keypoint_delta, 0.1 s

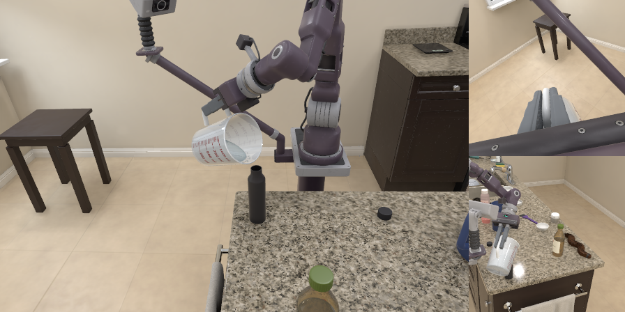R -75 313 744, -63 57 53, 64 0 77, 12. Camera 1503, -3 52 86, 100 6 0

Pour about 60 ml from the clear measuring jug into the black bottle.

R507505493506496512491495495
